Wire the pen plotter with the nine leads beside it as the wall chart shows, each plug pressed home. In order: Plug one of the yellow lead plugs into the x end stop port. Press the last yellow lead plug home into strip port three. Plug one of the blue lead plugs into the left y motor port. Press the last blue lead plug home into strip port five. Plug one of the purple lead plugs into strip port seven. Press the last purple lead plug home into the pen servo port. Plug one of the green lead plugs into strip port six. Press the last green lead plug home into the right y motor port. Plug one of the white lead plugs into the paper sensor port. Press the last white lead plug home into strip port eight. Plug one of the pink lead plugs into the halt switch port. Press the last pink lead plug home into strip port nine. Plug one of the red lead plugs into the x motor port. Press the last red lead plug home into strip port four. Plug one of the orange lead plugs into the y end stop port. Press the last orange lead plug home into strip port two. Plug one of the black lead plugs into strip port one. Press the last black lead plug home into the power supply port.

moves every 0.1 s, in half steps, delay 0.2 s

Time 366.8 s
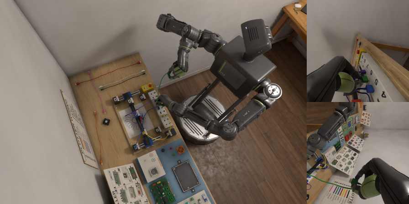C568 R532741386430564469541500409004t517533624i516561625m506544565r490543558l478541552e529749479 L520839386436577497521514403000t514459625i518448626m507455563r490457556l478458551e612780323

L508518502504494496500
L508518502504496498500
L508520502502496498500
L510520502e500506502
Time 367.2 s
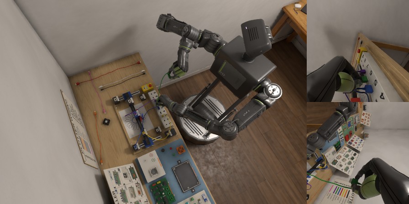C568 R532741386430564469541500409004t517533624i516561625m506544565r490543558l478541552e529749479 L520840385436577497526517405000t513458624i516447626m507455563r490457556l478458551e612778323

Le504518500
L508518504
L506518502e504524502
L508518502e504526502
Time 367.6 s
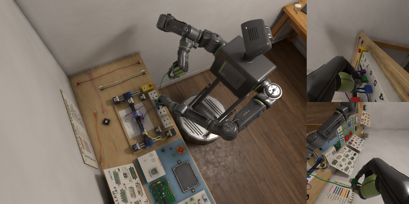C568 R532741386430564469541500409004t517533624i516561625m506544565r490543558l478541552e529749479 L520840385436577497527518405000t513458624i516447626m507455563r490457556l478458551e612778323

L510518502e506522500
hold
L504514502
hold
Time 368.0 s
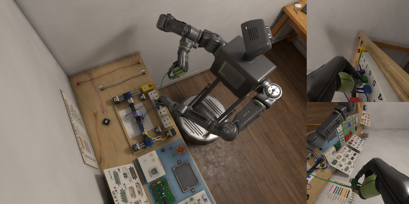C568 R532741386430564469541500409004t517533624i516561625m506544565r490543558l478541552e529749479 L520840385436577497527518405000t513458624i516447626m507455563r490457556l478458551e613781322

L508512502e502516502
Le504518500
hold
hold
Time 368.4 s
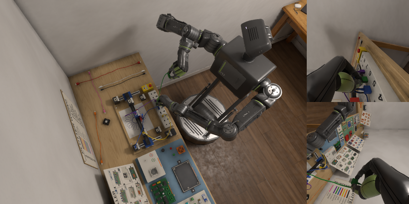C568 R532741386430564469541500409004t517533624i516561625m506544565r490543558l478541552e529749479 L520841386436577496527518405000t513458624i516447626m507455563r490457556l478458551e613782322

hold
L504508500
L504504500i503516494
L504502500t503492497i502510497m500501502r500501502l501500501
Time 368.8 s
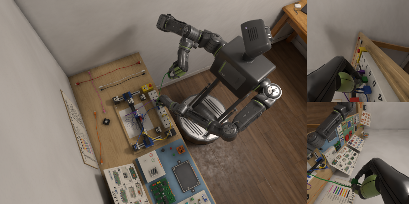C568 R532741386430564469541500409004t517533624i516561625m506544565r490543558l478541552e529749479 L520841386436577497527518405000t513458624i516447626m507455563r490457556l478458551e614783322

R502500498 L502500500t502503499i499498499m500501506r500502507l501502506
R502506492 L504500500t501511500i498490500m500503509r500502506l501502505
R500512484 L504496500t502511500i498487499m500501508l501502507
R498518478498496496500 L512488502t502511500i498486498m500500506r500500502l500501504
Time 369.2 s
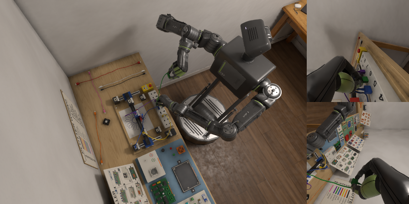C568 R532742386430564469541500409004t517533624i516561625m506544565r490543558l478541552e529749479 L520840386437578497527518405000t513461624i517448626m507456567r490459560l479460554e613783322

R496522476498492490500 L520478506t502509500r500500502l500500503
R492524476496486484500 L530466508t501505500i500498500r500500502
R492524474494482480500 L536454511502500502500t500500501i500502501r500500502
R490524474492478474500 L540450509504502512500t499497500r500500502
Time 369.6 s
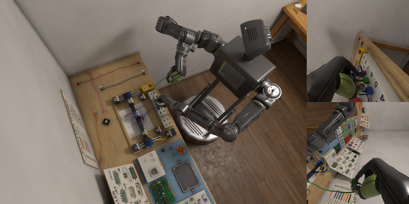C568 R531746381435567465545497411004t517533624i516561625m506544565r490543558l478541552e528752477 L522838386437578496527517405012t515472624i515434624m507457574r490459563l479461559e614781321

R488524474492476472500 L540450509506504524500t499501500i500498500
R488526472492476470500 L540448501511506536500i500497500
R488526472492476470500 L540444489513506542500
R488526474490476470500 L540438471513506546500t500501500
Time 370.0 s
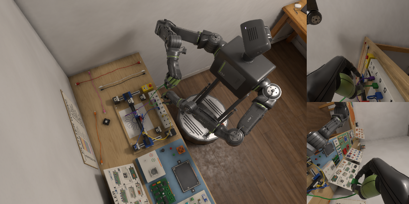C568 R528752375456576452556482419004t517533624i516561625m506544565r490543558l478541552e527759478 L530827388428570500523524406011t515472624i515435625m507457574r490459566l479461559e621785315

R488524476490474470500 L539430455511506548500
R488526474492474470500 L537426441511506546500
R488528472492476470500 L535426433511506542500
R488530470492476472500 L533424428511506538500
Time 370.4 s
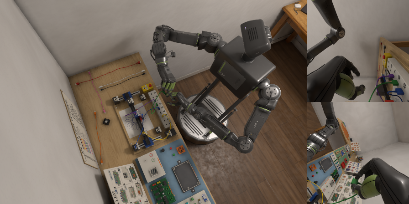C568 R526758369484579441564463433004t517533624i516561625m506544565r490543558l478541552e526768475 L537812381410542509508537408014t515474624i515433625m507457574r490459566l479461559e638796308

R488530472492476472500 L531424424508506534500
R490530472494478474500 L525424424508506532500
R490528470494482480500 L519426428508506532500
R492526472496488486500e501516458 L505432438508504532500
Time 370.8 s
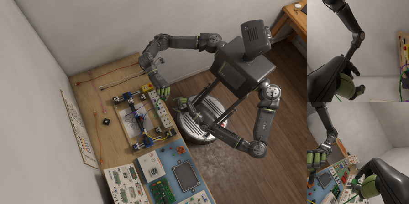C568 R524765362512576436565445447004t517533624i516561625m506544565r490543558l478541552e525776466 L543795366402515515493544410014t515474624i515433625m507457574r490459566l479461559e651789300

R494524476498494492500e502510468 L491442450508504530500
R496520480e502506478 L476452466506504522500
R498516484 L466464480504502516500
L464476495
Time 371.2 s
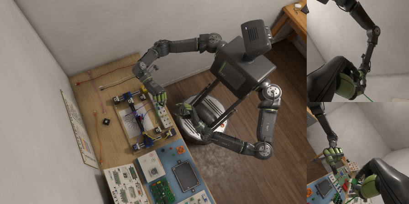C568 R522771357524572435563437454004t517533624i516561625m506544565r490543558l478541552e525781457 L543781353402493519480546414014t515474624i515433625m507457574r490459566l479461559e656784297

R502500500 L468486500
L482490502
L496496502
R504498500
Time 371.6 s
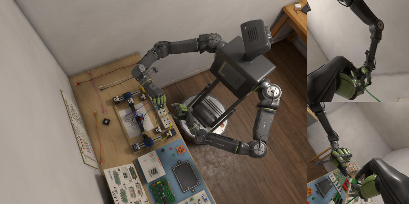C568 R522773355524572435563438454004t517533624i516561625m506544565r490543558l478541552e525781456 L535776352403488519477546414014t515474624i515433625m507457574r490459566l479461559e648784299

hold
Lt500496500i500503500
L496496502498500502500t500495499i500504499
L490496502t500497500i500503500
L484496502496500502500t500496499i500503499
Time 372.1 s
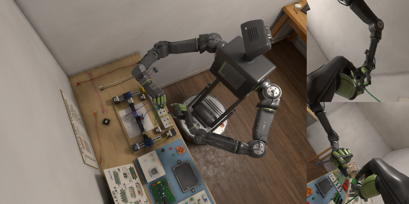C568 R522773355524572435563438454004t517533624i516561625m506544565r490543558l478541552e525781456 L535776352403488519478546414012t515472624i515434625m507457574r490459566l479461559e648784299

L482494502496500502500t500500501i500500501
L478494502496502504500t500497499i500503499
L476494504496502504500t500502500i500498500
L478494502t500501500i500499500
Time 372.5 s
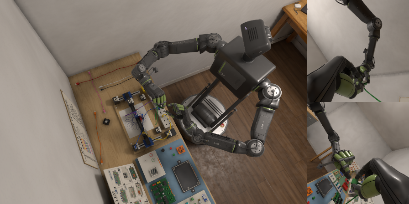C568 R522773355524572435563438454004t517533624i516561625m506544565r490543558l478541552e525781456 L531776352403487520476544413008t515469624i515436625m507457574r490459566l479461559e644783300

L482494502496500502500i500499501
L486496502
L490496502498500502500
hold
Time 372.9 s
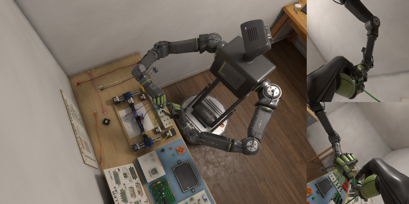C568 R522773355524572435563438454004t517533624i516561625m506544565r490543558l478541552e525781456 L525775353403485521475541412009t515470624i515436625m507457574r490459566l479461559e639782303

L500496500
hold
hold
hold
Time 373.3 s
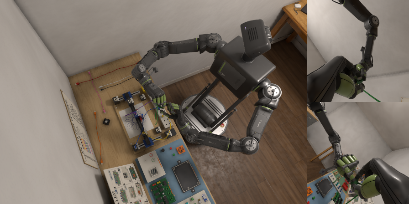C568 R522773355524572435563438454004t517533624i516561625m506544565r490543558l478541552e525781456 L524775353403485521475540412009t515470624i516436626m507457574r490459566l479461559e637782303

L502498502500502500500t500495500i500505500
hold
Li500506500
Lt500496500i501506500
Lt500496500i501506500
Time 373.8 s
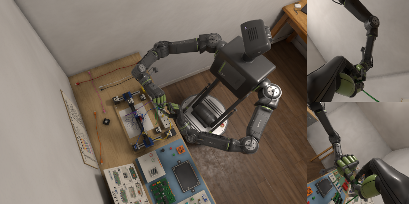C568 R522773355524572435563438454004t517533624i516561625m506544565r490543558l478541552e525781456 L524775353404485522474540412003t515466624i516440626m507457574r490459566l479461559e636781304

Lt500496500i500501499
Lt501497499i501505498
Lt501493497i501510496m500500497r500500498l500500498
Lt501490496i502514495r500500497l501500497
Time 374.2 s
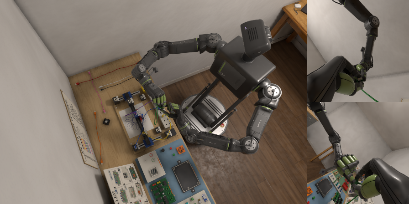C568 R522773355524572435563438454004t516533624i516561625m506544565r490543558l478541552e525781456 L524775353404485522474540412000t515465625i516442626m507457574r490459566l479461559e636781304

Lm500500497
Lt501489497i502512496m500500497r500500497l501499497
Lm500500497r500500497
Lm500500497l500500498
Rt500505499i500496499 Lm500500497r500500497l500500498
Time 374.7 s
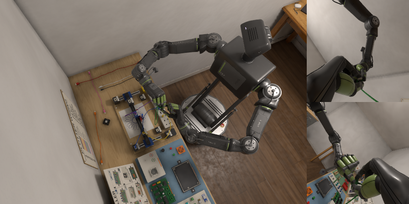C568 R522773355524572435563438454004t516533624i516561625m506544565r490543558l478541552e525781456 L524774353404485522474540412000t515464624i516444625m507457571r490460562l479461556e636781304

Rt500502500i500499500
Rt500499500i500501500 Lm500500497r500499497l500499498
Rt500498500i500502500
Lm500500497l500499498
